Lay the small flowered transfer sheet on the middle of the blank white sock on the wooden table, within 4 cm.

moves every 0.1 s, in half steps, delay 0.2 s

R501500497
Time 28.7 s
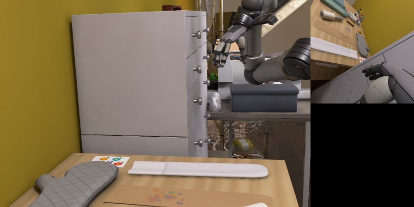C513 R558539550500600500416500445081t513490603i518589604m503590605r489590602e591555604

hold
Ri501500500r500491501
Rm501500500r500464495
Ri502500500m502500500r502446473
Rr502455456
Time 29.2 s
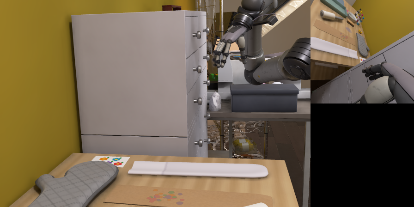C513 R558539550500600500416500445081t513490603i518589604m503590605r489588602e591555604

Rr502478459
Rr501496477
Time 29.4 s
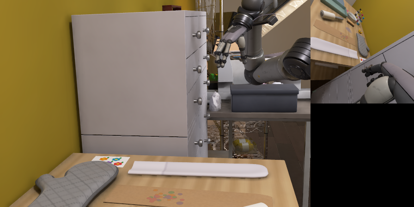C513 R558539550500600500416500445081t513490603i519589604m504590605r489555597e591555604

hold
Rr500500497
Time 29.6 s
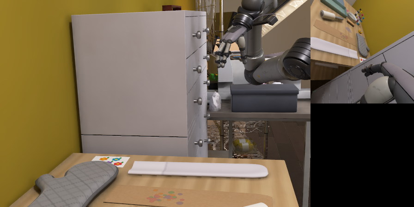C513 R558539550500600500416500445081t513490603i520589604m505590605r491533564e591555604

R498498497
R494496490497500499500
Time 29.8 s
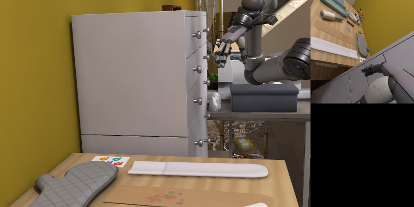C513 R558539550500600500416500445081t513489603i520589604m505590605r492533556e591555604

R487492475494498499500
R477488455490498499500
R467482436486496497500e455470492
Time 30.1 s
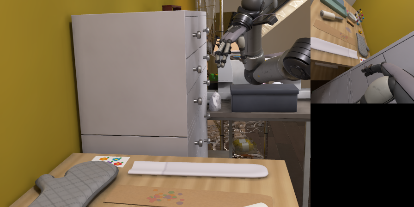C513 R558538549500600500416500445081t513489603i520589604m505590605r491533555e591555604

R458480416482496494500e443460488
R453478397479496492500e435450482
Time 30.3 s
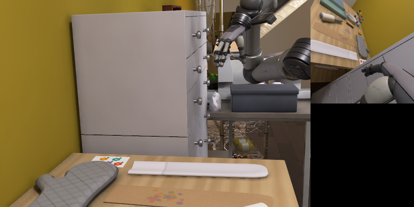C513 R557538547500600497417499445081t513489603i520589604m505590605r491533555e589553604

R451480378477498489500e429440476
R450486362476500484500e426426468
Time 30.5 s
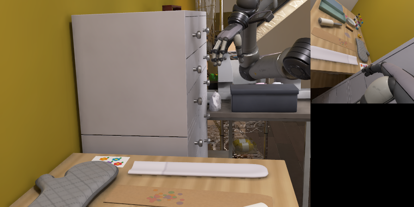C513 R553536540502600493417498444081t513489603i520589604m505590605r491533555e584550603

R451494347477504481500e424416460
R453506336479508480500
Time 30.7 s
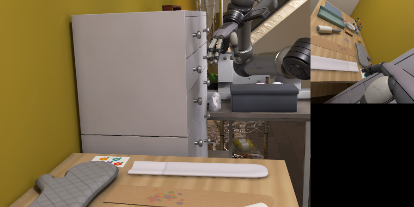C513 R549534531505599486418496443081t513489603i520589604m505590605r491533555e579545601

R456520332480512479500e430404440
R457536334483516480500e435400429
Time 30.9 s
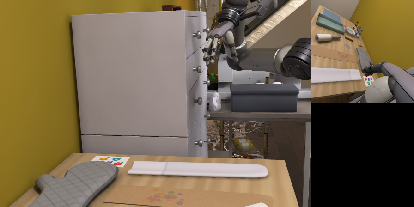C513 R545533519510597480417497444081t513489603i520589604m505590605r491533555e572539598

R455552342487520482500e447392422
R452566358491524485500e459388415
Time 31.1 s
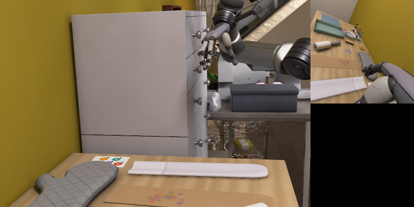C513 R542534505516595475416500446081t513489603i520589604m505590605r491533555e566531594

R447578375493528488500e471388407
R439584401495530491500e484392404
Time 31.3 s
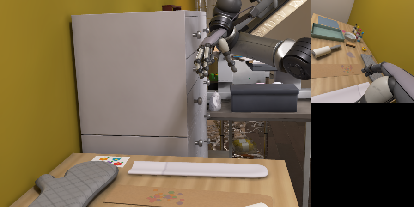C513 R538538492520593470413503450081t513489603i520589604m505590605r491533555e561522587

R432586427496532498500e496398402
R422580454498532504500e507404401
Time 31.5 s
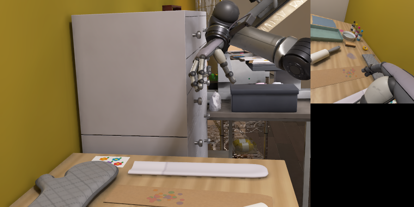C513 R534544480522592467410506456081t513489603i520589604m505590605r491533555e558512580

R416568479498530508500e519410404
R415554499497528511500e525418407
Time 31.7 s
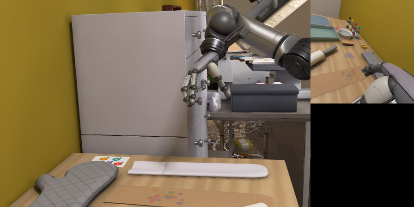C513 R529551473521591465407507464081t513489603i520589604m505590605r491533555e557503571

R415536515498524513500e531428413
R417518525499522514500e534438418
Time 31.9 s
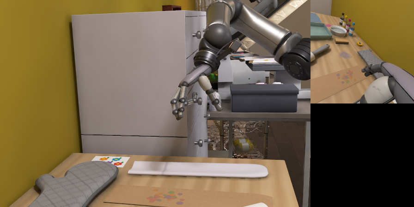C513 R522558470516591463404506473081t513489603i520589604m505590605r491533555e558496563

R423502531501518516500e537448426
R434490534501514516500e536456436
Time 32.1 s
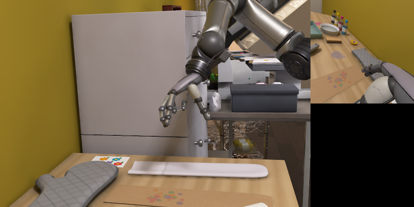C513 R514562471510591461402503480081t513489603i520589604m505590605r491533555e560490556

R444484532501512513500e533466447
R457480526500508512500e528474457
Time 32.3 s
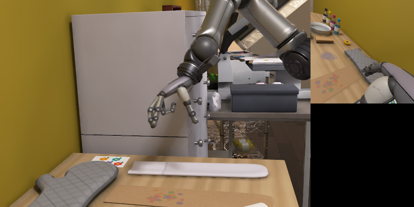C513 R507563474504592461401498485081t513489603i520589604m505590605r491533555e563485550

R469482522501506509500e521482469
R482486513
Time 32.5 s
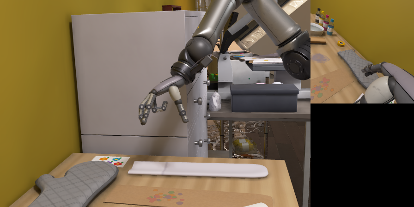C513 R502562476499592461401494489081t513489603i520589604m505590605r491533555e566482545

hold
hold
